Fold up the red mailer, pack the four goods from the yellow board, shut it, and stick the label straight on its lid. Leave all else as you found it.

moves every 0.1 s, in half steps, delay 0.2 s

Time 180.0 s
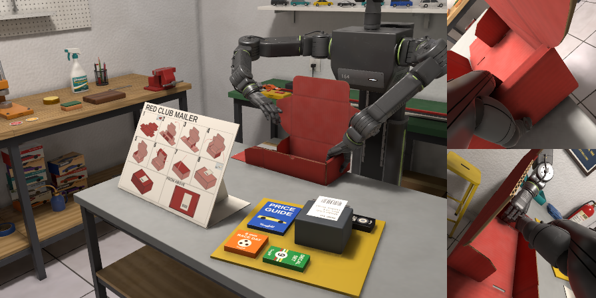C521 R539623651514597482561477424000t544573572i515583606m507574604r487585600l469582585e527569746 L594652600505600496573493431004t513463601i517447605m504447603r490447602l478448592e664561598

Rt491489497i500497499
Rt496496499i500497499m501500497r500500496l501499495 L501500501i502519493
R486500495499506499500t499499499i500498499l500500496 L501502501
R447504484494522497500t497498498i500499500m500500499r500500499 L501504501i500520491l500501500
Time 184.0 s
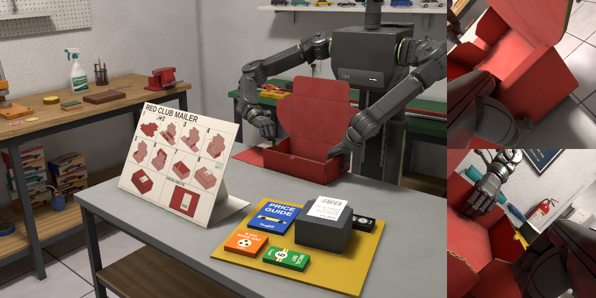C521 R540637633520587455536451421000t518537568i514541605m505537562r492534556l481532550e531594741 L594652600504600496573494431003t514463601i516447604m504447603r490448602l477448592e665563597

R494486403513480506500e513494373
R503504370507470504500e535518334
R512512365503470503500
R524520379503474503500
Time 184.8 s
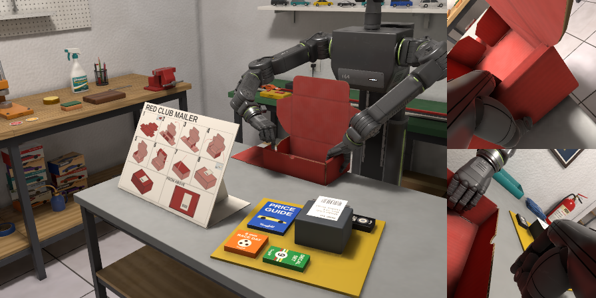C521 R539633608519594472552466422000t518537568i514540605m505537562r492534556l481532550e539588706 L594652600504600496572494431003t514463601i516447604m504447603r490448602l476448592e665563597

R552526496
R537512510
R525500517500500500500e485496519
R519500520e485494519
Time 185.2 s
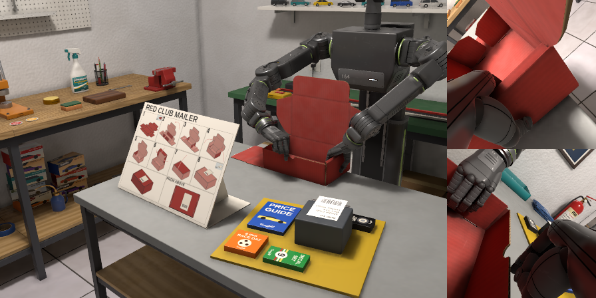C521 R549640602519594472554466423000t518537568i514540605m505537562r492534556l481532550e543593701 L594652600504600496572494431003t514463601i516447604m504447603r490447602l476448592e665563597

R516500518
hold
R506500503i500498499
R491502489
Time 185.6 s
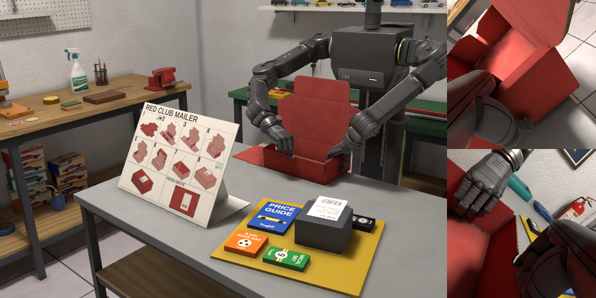C521 R552640604519594472554466423000t517537567i514542605m505537562r492534556l481532550e541591705 L594652600504600496572494431003t514463601i516448604m504447603r490447602l476447592e665563597

R476496481i500498499
R462482482i500499500
R453464489i500499500 Lt507472481i501518493r499506498
R449448499i500499500
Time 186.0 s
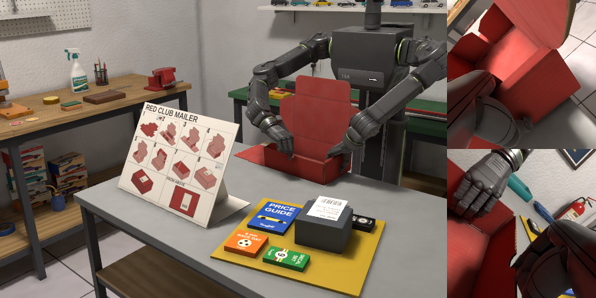C521 R552640604519594472554466423000t518537567i515540604m505537562r492534556l481532550e542592703 L594652600504600496572494431004t513463601i516447604m504447603r490447602l476447592e664563597

R452446505i500501500
R468462506
hold
hold
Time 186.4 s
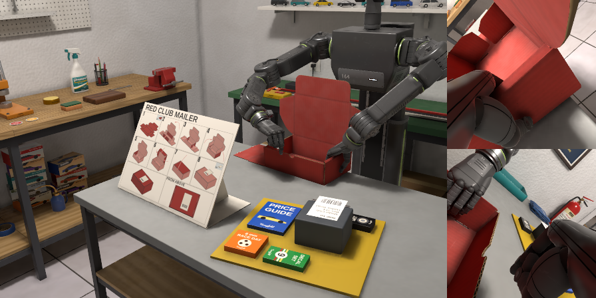C521 R544634602520594472554466423000t518537568i515539604m505537562r492534556l481532550e542589700 L594652600504600496572494431004t514463601i518448605m504447603r489447602l477447592e664563597

R500498500i500501501
hold
hold
Ri499501501
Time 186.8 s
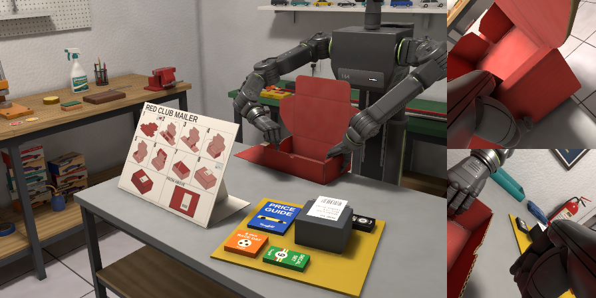C521 R541631603520594472554466423000t517537568i515538604m505537562r492534556l481532550e542587700 L594652600504600496572494431004t514463601i518448605m504447603r489447602l477447592e664563597

Rt500500504i499506502
Rt499496521i498520504
Rt497477535i498536502
Rt496457530i499541498l501500500
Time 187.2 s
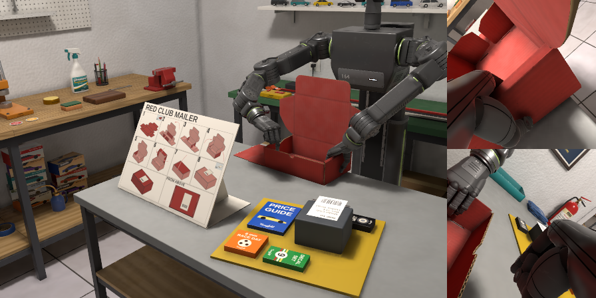C521 R541631603520594472554466423000t517537570i514543605m505537562r492534556l481532550e542587700 L594652600504600496572494431004t514463601i518448605m504447603r489447602l477447592e664563597

Rt497459516i500531496
Rt498472502
Rt499488498
hold
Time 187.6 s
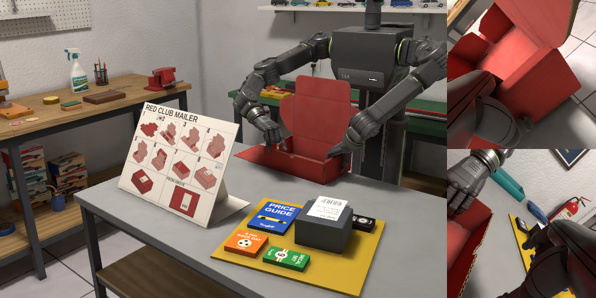C521 R541631603520594472554466423045t514501605i513582606m505537562r492534556l482532550e542587700 L594652600504600496572494431004t514463601i518448605m504447603r489447602l477447592e664563597

R500500503t500504501i500499501
R483496528501504501500t500509499i500494501 L504514501
R457490561506510503500t500513495i500489497e457482561 L504518501
R438484589509514505500t500513488i500488491 Le501520499
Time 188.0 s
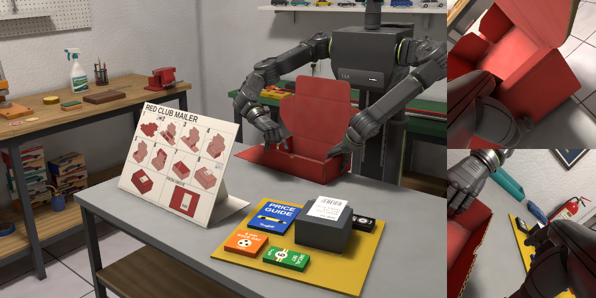C521 R541631603519594472554466423058t513492604i513588604m505537562r492534556l482532550e542587700 L594652600504600496572494431004t514463601i518448605m504447603r489447602l477447592e664563597

R428482602509516505500t500511488i500491489 L504518501t504473482i498520491r501506498
R433486606509514505500t500509492i500491489
R443492607509512502500t500504496i500497494
R455500611t500502498i500497496 L503518497
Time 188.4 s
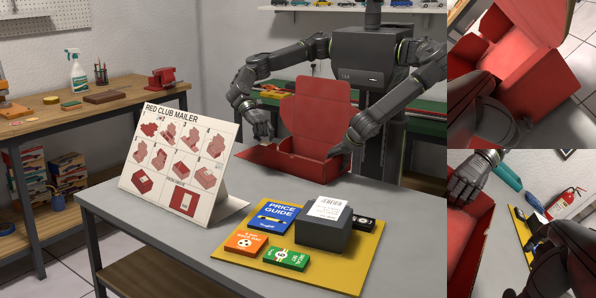C521 R531629617514596474548471417033t513509593i513572596m505537562r492534556l482532550e534584713 L594652600504600496572494431003t513463601i515448604m504447603r489447602l477447592e665564597

R468506612t500502499i500501500e479488603
R484514615503498500500t500505499i500497500r500500499l500500499e486494607
R498522618501492499500t500501500i500499500r499500500e495498609
R511528621499488499500t500501500i500496499r499500500
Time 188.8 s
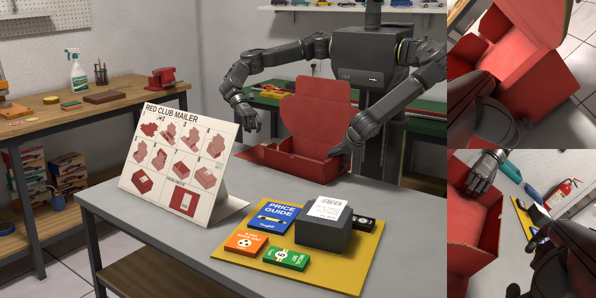C521 R524628633512596476545473415028t513512590i513568591m505537562r492534556l482532550e529582731 L594652600504600496572494431003t513463601i514448604m504447603r489447602l476447592e665564597

R515530622497486497500t500507499i501491498m500500498r500500498l500501498
R518534622496486496500t500499500i500499500m500499500r501500500l500500501
R520534621497486494500m500500501
R520540608497488494500l501500501
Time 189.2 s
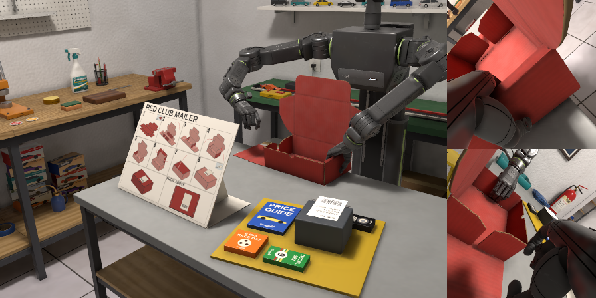C521 R525633656513596476550472418019t513518590i514562591m505537561r491534554l482533549e529582750 L594652600504600496572494431003t513463601i514448604m504447603r489447602l476447592e665564597

R521544592498490496500
R519552569497492497500
R516560547497494497500
R515566528496496496500e504516504
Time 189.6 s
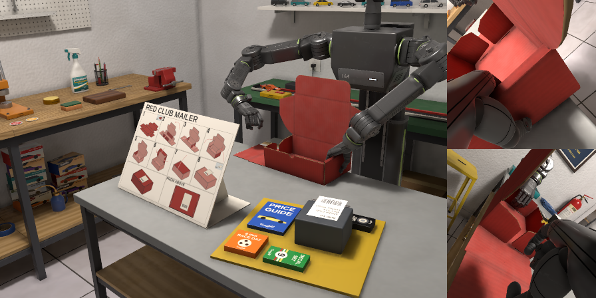C521 R528639674517595474554469422025t513514590i513565591m505537563r492534555l482533550e532583766 L594652600504600496572494431003t513463601i514448604m504447603r489447602l476447592e665564597

R516570515
R513554506
hold
R503510500500500500500
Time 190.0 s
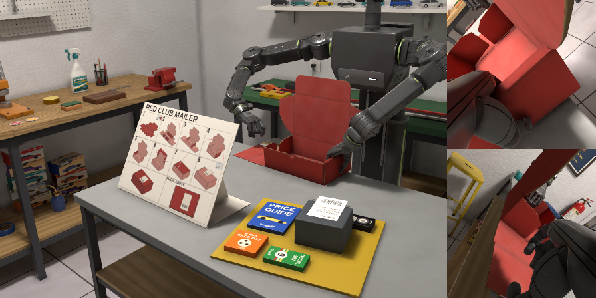C521 R531650680520594472555466424025t513514590i513566591m505537563r492534555l482533550e534585769 L594652600504600496572494431003t513463601i514448604m504447603r489447602l476447592e665564597

hold
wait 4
R500500494
hold
R500500494
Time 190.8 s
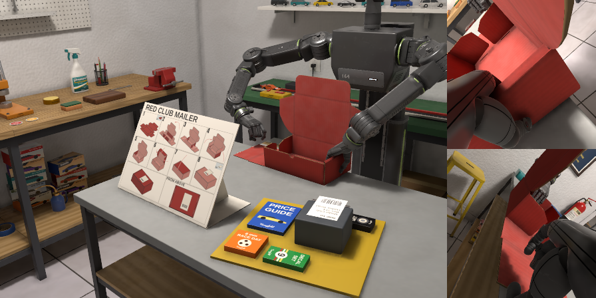C521 R531653680520594472555466424025t513514590i513566591m505537563r492534555l482533550e534587768 L594652600504600496572494431003t513463601i514448604m504447603r489447602l476447592e665564597

hold
hold
R501516496
R503532494
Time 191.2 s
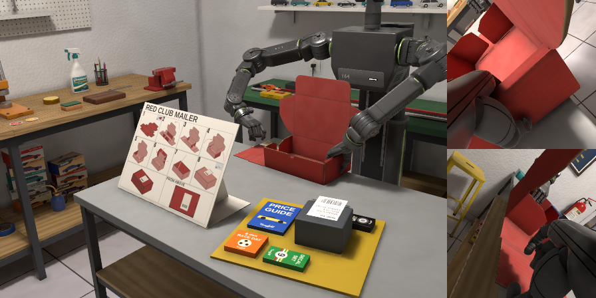C521 R531653680520594472555466424025t513514590i513566591m505537563r492534555l482533550e534587768 L594652600504600496572494431003t513463601i514448604m504447603r489447602l476447592e665564597

R507542493
R509538490
R515526487500500500500
R519512482
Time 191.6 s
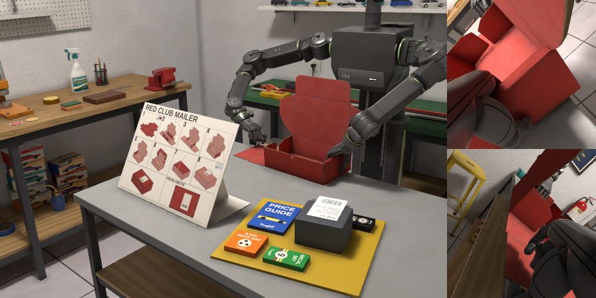C521 R532658679520594472555466424025t513514590i513566591m505537563r492534555l482533550e534589766 L594652600504600496572494431003t513463601i514448604m504447603r489447602l476447592e665564597

R522504479
R522498479
R515490484
R508478491
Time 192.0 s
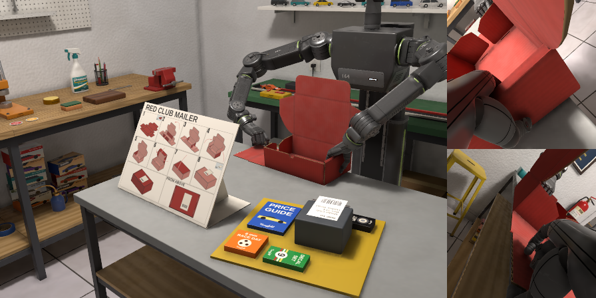C521 R535660676520594472555466424025t513514590i513565591m505537563r492534555l482533550e534591764 L594652600504600496572494431003t513463601i514448604m504447603r489447602l476447592e665564597

R503464494499500499500
R503454494497500497500
R507438490493500493500
R511426485488500492500
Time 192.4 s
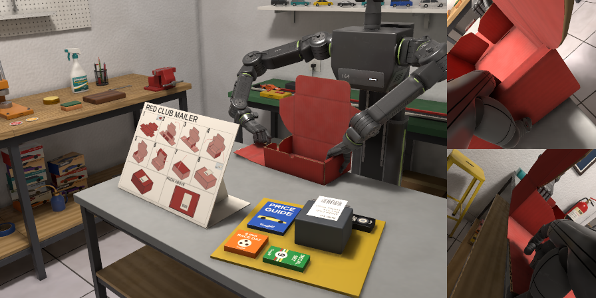C521 R536656675520594472555465424025t513513590i513566591m505537563r492534555l482533550e533590765 L594652600504600496572494431003t513463601i514448604m504447603r489447602l476447592e665564597

R515414478487500491500e498476511
R518412468485498489500e496478504
R521416457487498488500e492482490
R523422448487494488500
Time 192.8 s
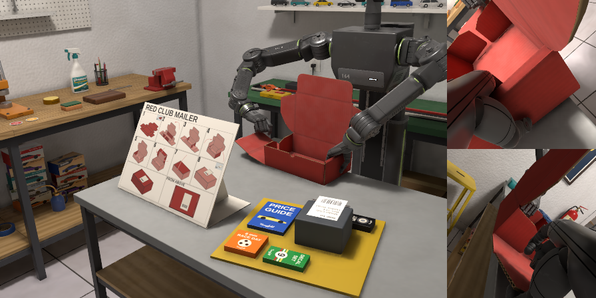C521 R538644672524591466553458426025t513513590i513566591m505537563r492534555l482533550e533587767 L594652600504600496572494431004t513464601i514448604m504447603r489447602l476447592e665564597

R524430438490492491500
R524436430491490492500
R526444421493488493500
R527452417493486496500
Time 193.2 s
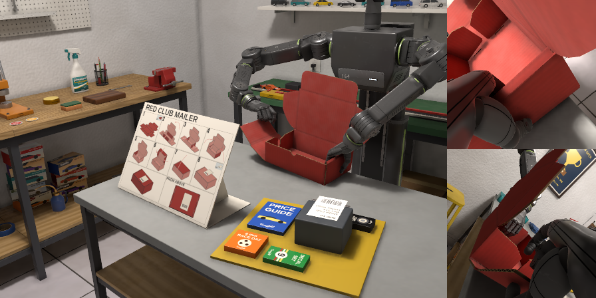C521 R542630664531587461553450431026t513513590i513566591m505537563r492534555l482533550e532585764 L594652600504600496572494431004t513465601i514449604m504448602r489448601l476448592e665564597

R534462415494486497500
R539472413497486497500
R547484413499488499500r499500500
R553498415499490499500t499501500
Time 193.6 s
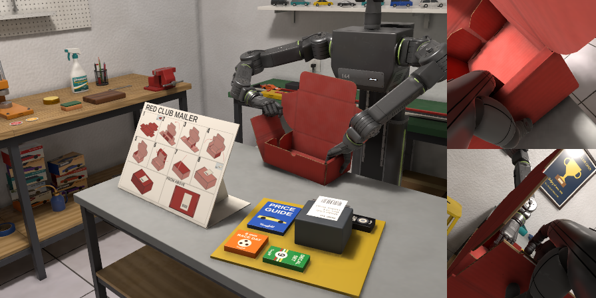C521 R546623650536584460557446437026t514512591i513566591m505537563r492534555l483533550e530586753 L594652600504600496573494431004t513464601i514449604m504448602r489448601l476448592e665564597

R557516420500494500500
R555528428501496501500t499503499r500499500
R546528447t498509497r500498500
Rt499508497
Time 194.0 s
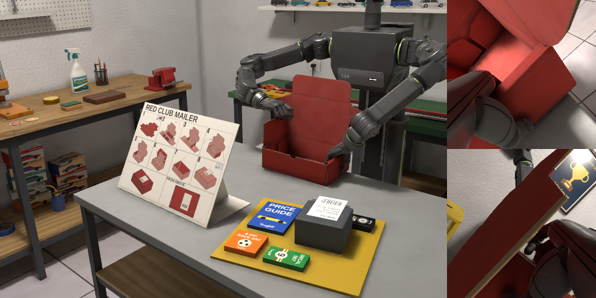C521 R554622637538585463561447441034t514505593i513566591m505537563r491536557l482533550e530589739 L594652600504600495573494432003t513464601i514449604m504449602r489450601l476448592e665564597

Rr500499499
R500496503499502501500t501503499r500500499
R482468516501504501500
R465440533504508504500
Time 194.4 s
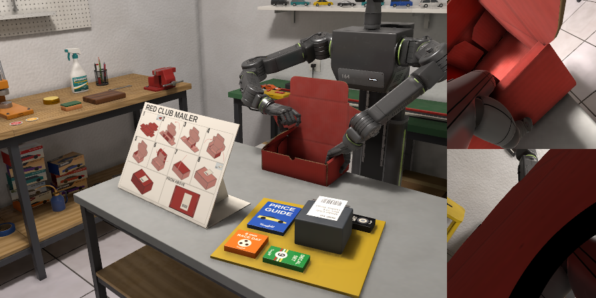C521 R559625632538585464561447441024t512515590i513566591m505537563r491534556l482533550e531591732 L594652600504600495573494432003t513464601i514449604m504448602r489449601l476448592e665564597

R443432551507514507500t501500500
R428444564509520508500t500499501e486448574
R418468572510524509500t500498501e492456582
R413488578512526508500e498464582
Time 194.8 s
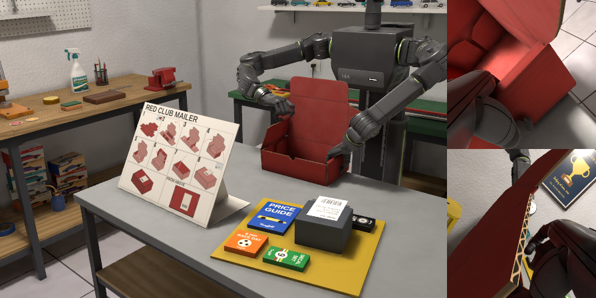C521 R552617637534587464559451436022t514516589i513566591m505537563r491534556l482533550e529586738 L594652600504600496573494432003t513464601i514448604m504448602r489449601l476448592e665564597

R412508579510524507500t500498501e503476576
R412522579510522507500e507486569
R414534579510522507500
R419542580510520507500
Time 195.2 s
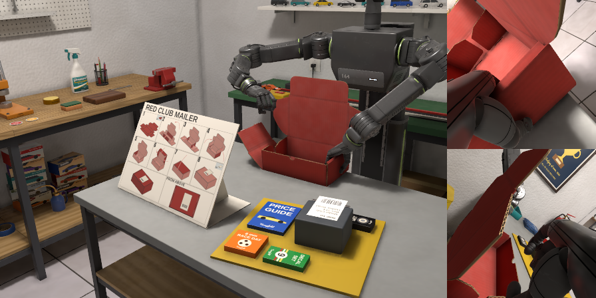C521 R537615651524590464551457425025t513514590i513566591m505537563r491534556l482533550e528580752 L594652600504600496573494432003t513464601i514449604m504448602r489449601l476448592e665564597

R426550581509520505500
R432558584507520504500
R439564585507520504500
R446564583507518504500
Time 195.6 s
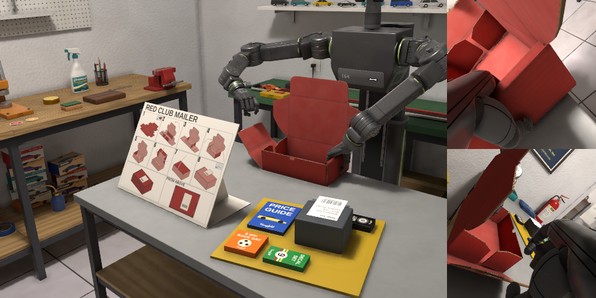C521 R523622664517593466543462418025t513513591i513566591m505537563r491534556l482533550e531579763 L594652600504600496573494432003t513464601i514449604m504448602r489449601l476448592e665564597

R464546560506512503500
hold
hold
hold
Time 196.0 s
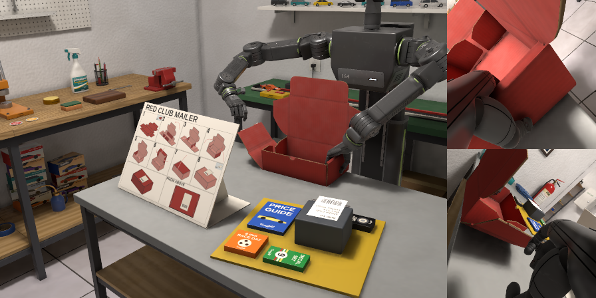C521 R515632677513594468535466413025t513513591i513566591m505537563r491534556l482533550e534580772 L594652600504600495573494432003t513464601i514449604m504448602r489449601l476448592e665564597

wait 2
Rt500498503i500503504m500500503r500500501
R501500499t501493509i501510511m499504518r500498510l500499503
Rt500484513i502518513m498522536r499508532l500500522
Rt500480509i503519507m498543537r497537545l497519539
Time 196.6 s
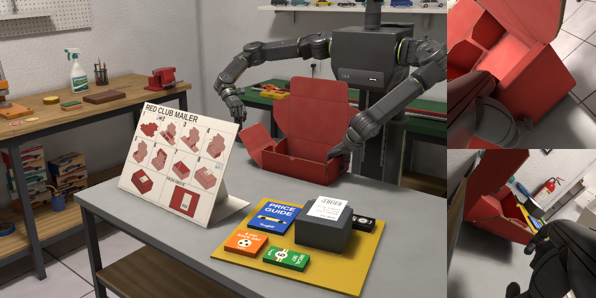C521 R514632678513594468535466413026t513513591i513566592m505537563r491534556l482533550e534580772 L594652600504600496573494432003t513464601i514449604m504448602r489449601l476448592e665564597

Rt501485504i504511502m499546523r498552535l493549533
Rt499493500i503505500m500532507r499544514l494554513
Rt499497499m500516500r501523501l496535498
Rr500511498l500514495
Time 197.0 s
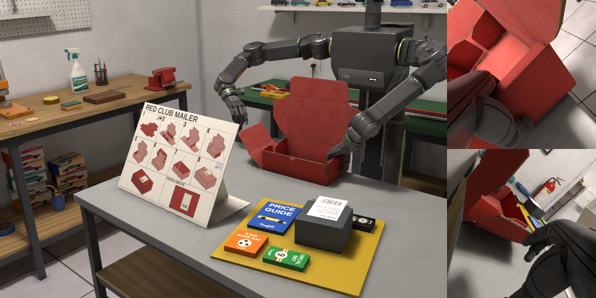C521 R514632678513594468535466413075t514493604i516588604m503574605r489563603l480551589e534580772 L594652600504600496573494432003t513464601i514449604m504448602r489449601l476448592e665564597

R501502496t499505501i500498501m500497500r500500499l501498501
R500516476496494499500t500507501i500495501r500498499l501499501
R502532453491486495500t500507501r500496499
R508538437488482495500i500496500m500496500r500496500l499500500e483536430
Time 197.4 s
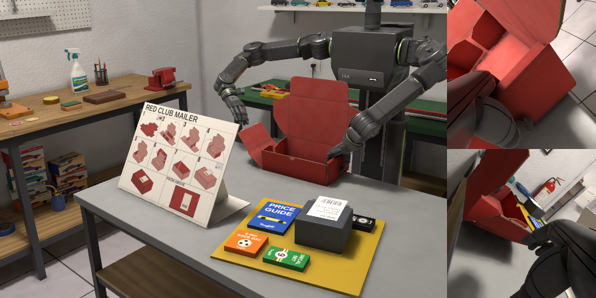C521 R514632678513594468535466413080t513491603i518588605m503589605r489587603l476585587e534580772 L594652600504600496573494432003t513464601i514449604m504448602r489449601l476448592e665564597

R518536433488482495500i500497500m500496500r500497500l500498501e485532430
R534520436490484496500t500507501m500499500l500497501
R548508438493484496500t499500500m500499500l500502499
R557494444494484497500t500499500m500499500l500499501e498526460
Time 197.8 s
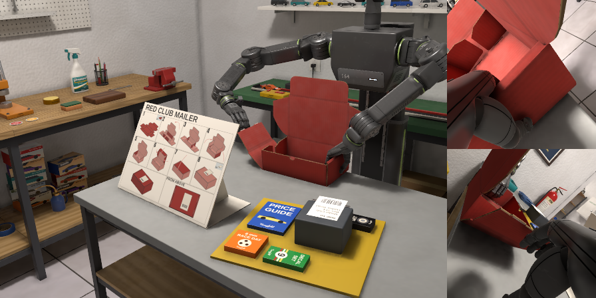C521 R515638669518592465541460418071t513498605i517582606m503582606r489582602l476583588e531585762 L594653600504600496573494432003t513464601i514449604m504448602r489449601l476448592e665564597

R558484445496482499500
R557474446496480499500
R554468447497478497500
R554470447497476497500
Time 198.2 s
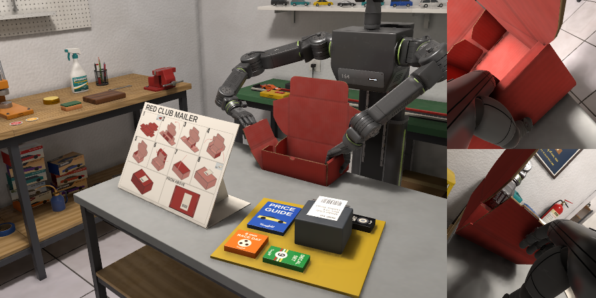C521 R524638659524590463548456424069t513499605i517581606m503581606r490581602l476582589e531589755 L594652600504600496573494432003t513464601i514449604m504448602r489449601l476448592e665564597

R556474445497476497500
R556482445497478497500
R557488446497480497500e500504441
R552496452496484496500
